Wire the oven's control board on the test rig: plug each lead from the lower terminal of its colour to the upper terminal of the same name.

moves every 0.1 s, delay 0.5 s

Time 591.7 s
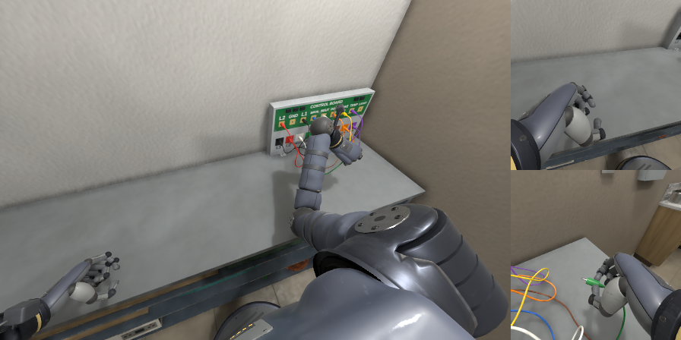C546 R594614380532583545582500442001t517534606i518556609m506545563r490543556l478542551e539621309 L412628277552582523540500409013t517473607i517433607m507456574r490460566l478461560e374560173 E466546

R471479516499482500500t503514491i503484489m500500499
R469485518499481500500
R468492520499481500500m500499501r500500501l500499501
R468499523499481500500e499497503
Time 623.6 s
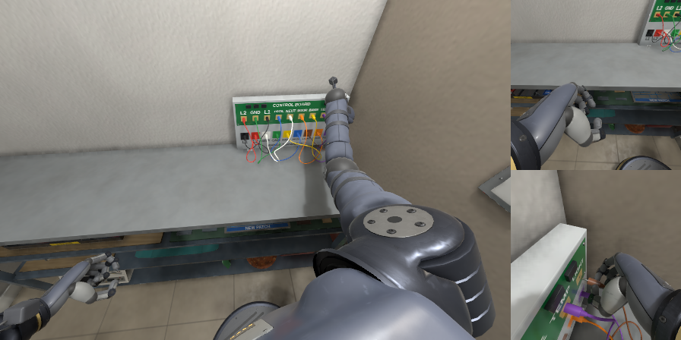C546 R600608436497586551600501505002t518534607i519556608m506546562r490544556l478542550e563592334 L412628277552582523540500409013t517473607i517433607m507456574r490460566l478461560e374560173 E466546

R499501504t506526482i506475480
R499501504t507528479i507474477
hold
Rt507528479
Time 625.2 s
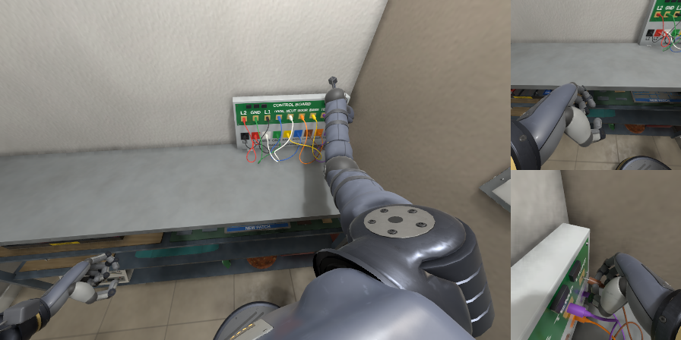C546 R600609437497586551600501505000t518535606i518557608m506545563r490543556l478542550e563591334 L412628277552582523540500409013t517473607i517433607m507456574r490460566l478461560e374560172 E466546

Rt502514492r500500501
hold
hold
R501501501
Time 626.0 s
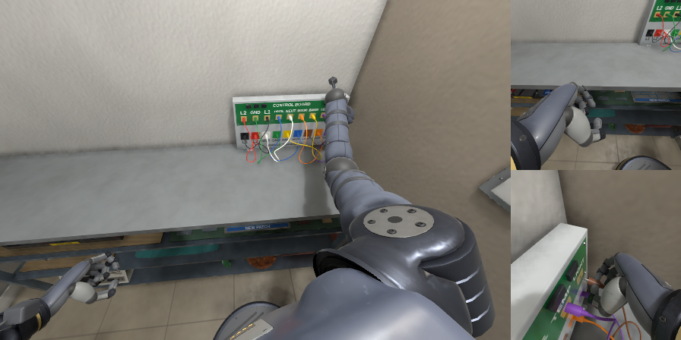C546 R600609436497586551600501505002t518534606i519556608m506546562r490544555l477542550e563592334 L412628277552582523540500409013t517473607i517433607m507456574r490460566l478461560e374560173 E466546

R499500504t503519490i504482488
R500500505t503521487i504480485
R499500505t504524485i505478483
Rt505526482i506476480
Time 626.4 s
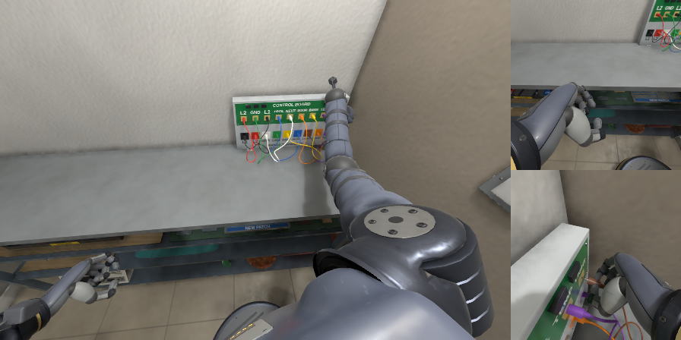C546 R601609437497586551600501505002t518534606i519556608m506546562r490544555l477542550e563591334 L412628277552582523540500409013t517473607i517433607m507456574r490460566l478461560e374560173 E466546

Rt506528479i507474477
hold
Rt506528480
hold
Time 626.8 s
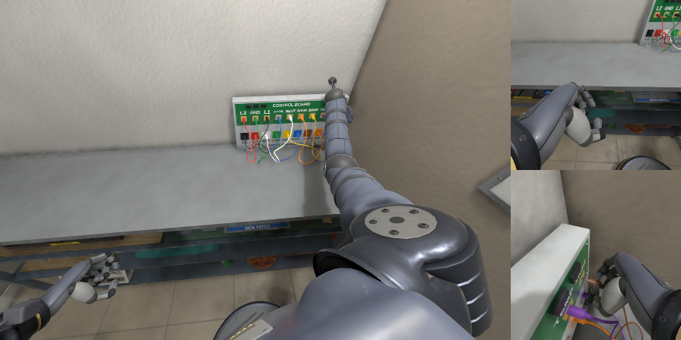C546 R600609438497586551600501505001t517534606i519556608m506545563r490544555l477542550e563590335 L412628277552582523540500409013t517473607i517433607m507456574r490460566l478461560e374560173 E466546

hold
hold
R498499505
R498499506
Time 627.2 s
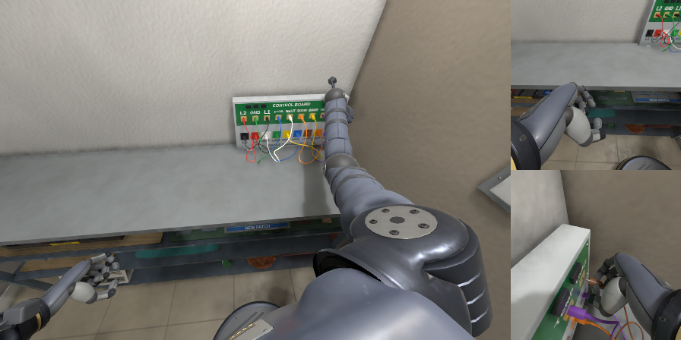C546 R601609438497586551600501505001t516535606i518557608m506545563r490544555l477542550e563589336 L412628277552582523540500409013t517473607i517433607m507456574r490460566l478461560e374560173 E466546

hold
R497500508
R497500509
R498501508
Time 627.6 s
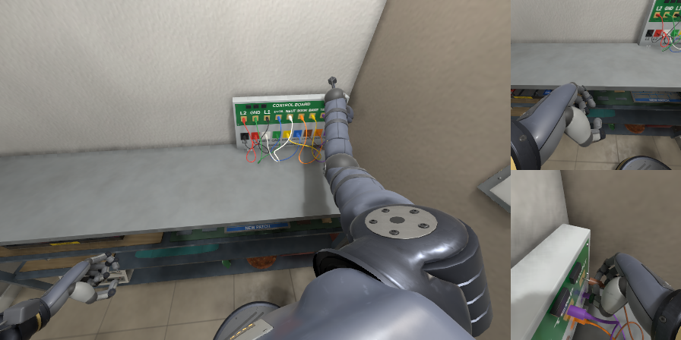C546 R601609438497586551600501505001t516535606i518557608m506545563r490544555l477542550e563590336 L412628277552582523540500409013t517473607i517433607m507456574r490460566l478461560e374560173 E466546

hold
hold
hold
hold
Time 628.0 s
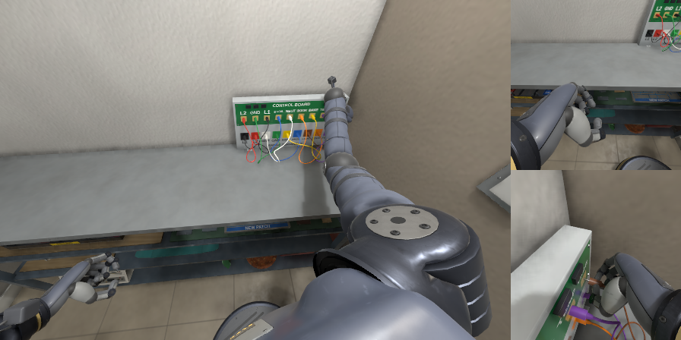C546 R600609439497586551600501505000t516536606i518557608m506545563r490544555l477542550e563589336 L412628277552582523540500409013t517473607i517433607m507456574r490460566l478461560e374560173 E466546

hold
hold
hold
R498501506500501500500t507526482i506474480
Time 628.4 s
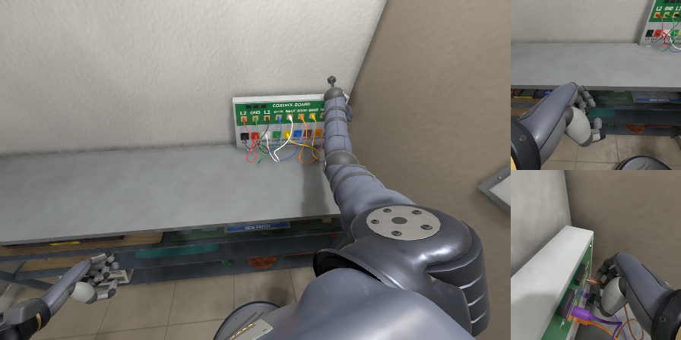C546 R600608440497586551600501505000t516536606i518557608m506545563r490544555l477542550e563588337 L412628277552582523540500409013t517473607i517433607m507456574r490460566l478461560e374560173 E466546

R497500506500502500500t507524484i506476482
R496500508500502500500t507522486i506478484
R496500510500502500500t507521487i505479485
R495500511500502500500t505520487i505479486
R496501513500502500500t505520488i505480487
R496502513500503500500t504519488
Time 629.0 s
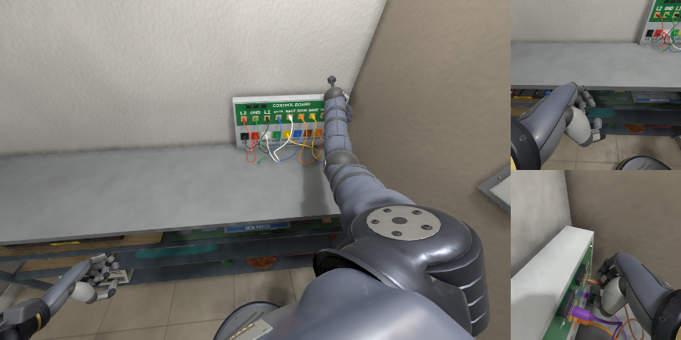C546 R600608440497586551600501504000t515536606i518557608m506545563r490544555l477542550e562587337 L412628277552582523540500409013t517473607i517433607m507456574r490460566l478461560e374560173 E466546

R496503512500502500500
R496503513500501500500t506518489i504481487
R496503514500501500500
R496503513
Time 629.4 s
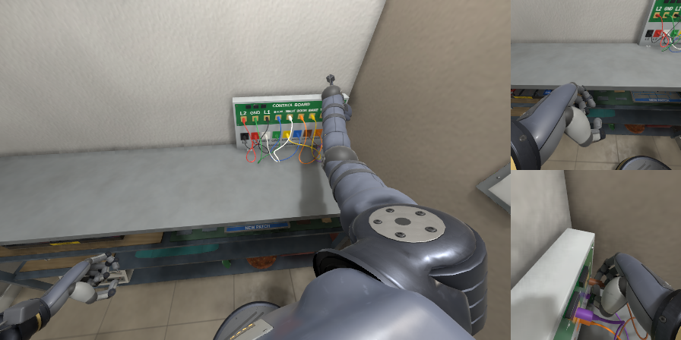C546 R600607442499586551600500501001t516535606i518557608m506545563r490544555l477542550e561584339 L412628278552582524540500409013t517473607i517433607m507456574r490460566l478461560e374560174 E466546

R496504512
hold
hold
hold
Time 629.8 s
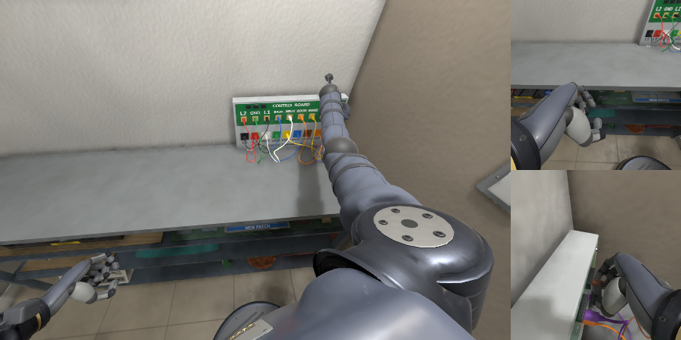C546 R600607444501586551600500497000t512536605i518557608m506545563r490544555l477542550e560578342 L412628278552582524540501409013t517473607i517433607m507456574r490460566l478461560e374560174 E466546

R496503510
Rt508517491i504481488
hold
hold
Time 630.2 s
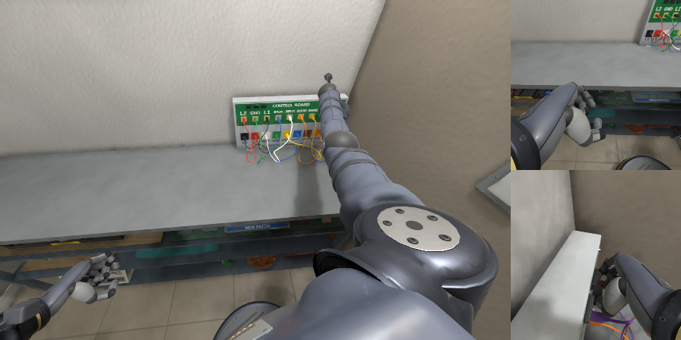C546 R599607445502586551600500495000t512536604i519558608m506545563r490544555l477542550e559574344 L412628278552582524540501409013t517473607i517433607m507456574r490460566l478461560e374560174 E466546

R496503508t508515492i504482489
R496503506t508514493i504483490
Rt507513494i503484491
R496503506i503485491
R496503504t507512495i503485492
R497503502t506509496i502488494
Rt501503498i500496498
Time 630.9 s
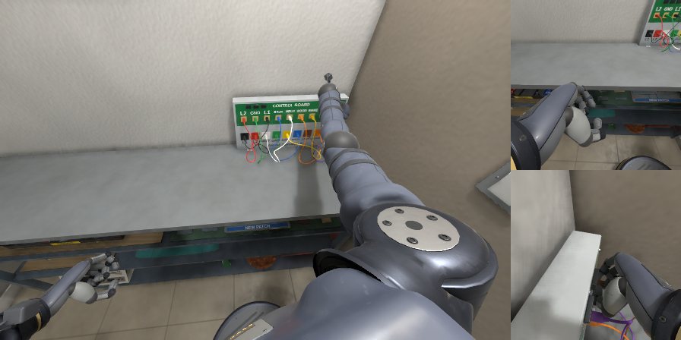C546 R600607445502586551600500495000t511536604i518557608m506545563r490544555l477542550e559575343 L412628278552582524540501409013t517473607i517433607m507456574r490460566l478461560e374560174 E466546

Rt499499500i499500500
Rt498498500i499502500
Rt499496501i500502500
R498503501t500495500i500503499
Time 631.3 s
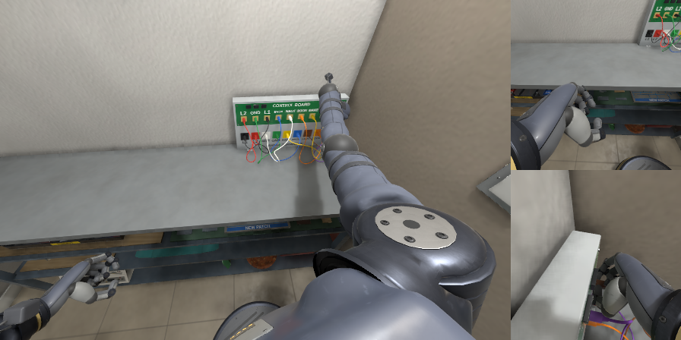C546 R600607444502586551600500496000t512536605i519558608m506545563r490544555l477542550e559577342 L412628278552582524540500409013t517473607i517433607m507456574r490460566l478461560e374560174 E466546

Rt503496501i499505500m500499505r500498504l500500503 L500500501
Rt505498501m500498507r500496506l501498503
R499501500t505495502i499504500m500499506r500498508l501498504
R497496493t505494502m500500505r500499504l501498505
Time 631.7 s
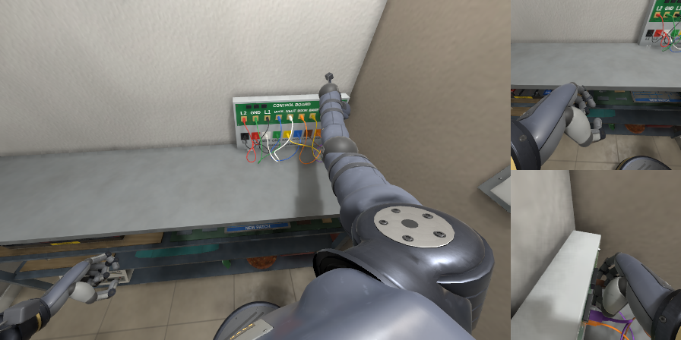C546 R600607444502586551600500496002t512535604i518560608m506545563r490544555l477542550e560578341 L412628277552582523540500409013t517473607i517433607m507456574r490460566l478461560e374560173 E466546

R496490485500499500500t504494501m500499507r500500503
R493485476501495500500m500500506r500500502
R492482468501491500500t501497500m500501503r500500502l500500502
R492482461501487500500t499501500r500500502e516539473
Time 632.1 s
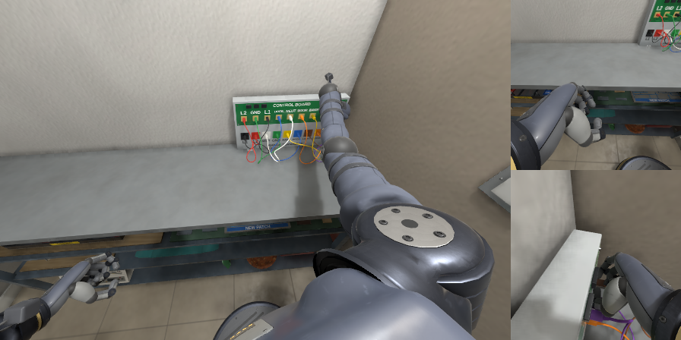C546 R599607443502586551600500496008t514531605i518565608m506543566r490541559l478542553e560578341 L412628277552582523540500409013t517473607i517433607m507456574r490460566l478461560e374560173 E466546

R491485456502484500500t498502500e518538469 L500500499
R491489452502483501500e516537466
R491492450502483501500l501499501e513533467
R490495450501483501500e511529467
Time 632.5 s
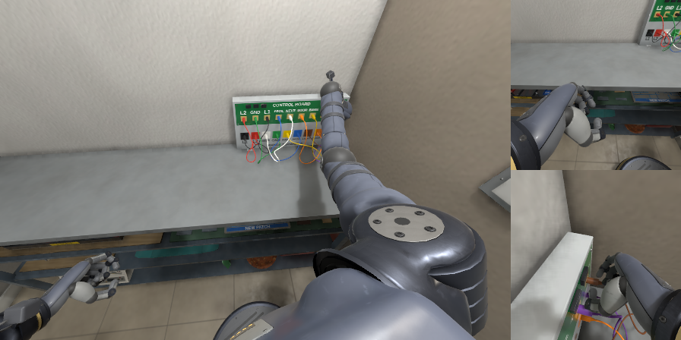C546 R598604439501586551600500498014t519526607i517567608m506542573r490540564l478540557e561588336 L412628277552582523540500409013t517473607i517433607m507456574r490460566l478461560e373560172 E466546

R489497450501482501500
R489500452501483501500
R491502456502484501500
R492504462501487501500
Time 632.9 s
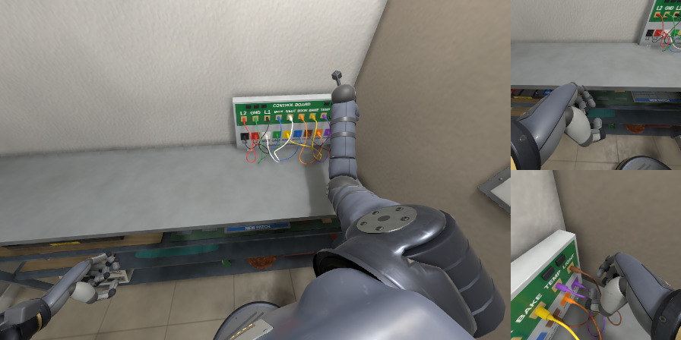C546 R593597420489584553598500521014t518526607i517567608m506544575r490540566l478540559e567605324 L412629277552582523540500409013t517473607i517433607m507456574r490460566l478461560e374560173 E466546

R493505468500490500500
R494505477500494500500
R496505485
R498504492
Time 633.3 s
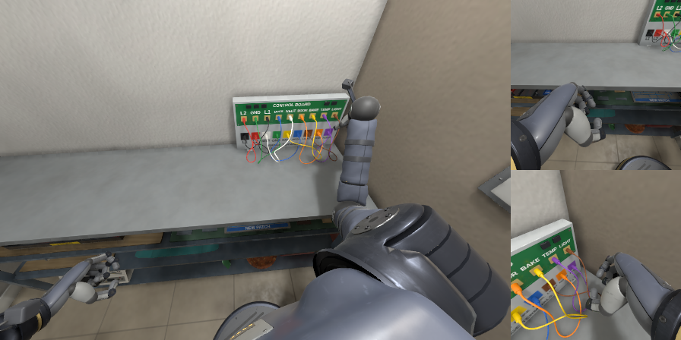C546 R588596398475583550590500544014t518527607i517567608m506544575r490540566l479539560e571616310 L412629277552582523540500409013t517473607i517433607m507456574r490460566l478461560e374560173 E466546

R499502497
hold
hold
hold
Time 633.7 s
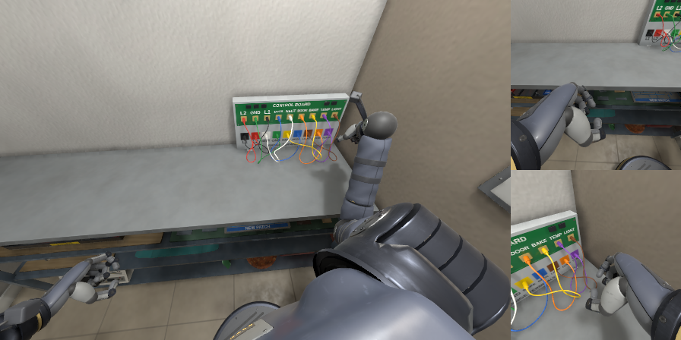C546 R585597385467582548582500557014t518527607i517567608m506544575r490540566l479539560e570623300 L412629277552582523540500409013t517473607i517433607m507456574r490460566l478461560e374560173 E466546

hold
hold
hold
hold
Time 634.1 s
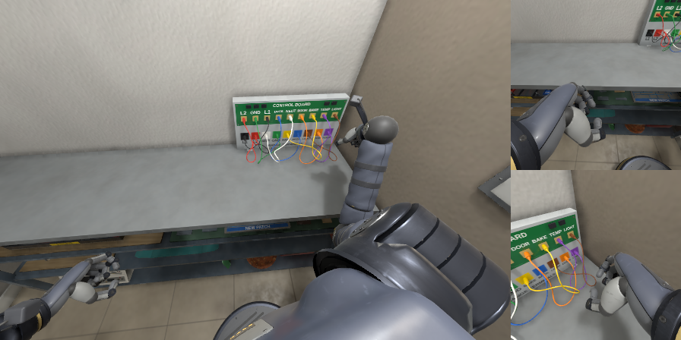C546 R584598382467582547582500557014t518527607i517567608m506544575r490540566l479539560e569624298 L412629277552582523540500409013t517473607i517433607m507456574r490460566l478461560e374560173 E466546

hold
hold
hold
hold
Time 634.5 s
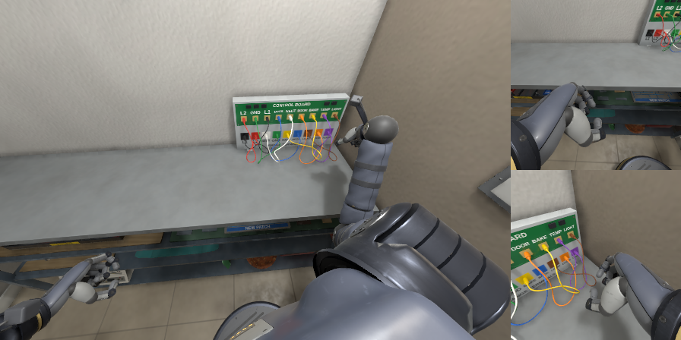C546 R584598382467582547582500557014t518527607i517567608m506544575r490540566l479539560e570624298 L412629277552582523540500409013t517473607i517433607m507456574r490460566l478461560e374560173 E466546

hold
